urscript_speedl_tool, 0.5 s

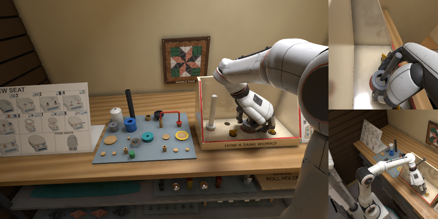R 353 466 576, 6 95 31, 87 10 -49, 55, tips 22 29 177, 34 105 178, 9 107 178, -14 60 80, -31 59 72. Base. Camera 531, -3 54 84, 100 5 0

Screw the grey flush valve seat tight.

speedl(in_tool([0.001, 0.002, 0.001, 0.48, -0.17, -1.49]), a=5)
rq_move(137)
set_thumb([0.000, -0.009, 0.000])
set_index([0.000, 0.007, 0.000])
set_middle([0.000, 0.003, 0.000])
set_ring([0.000, -0.002, 0.011])
set_little([-0.001, -0.004, 0.013])
set_base([0.000, 0.000, 0.000])
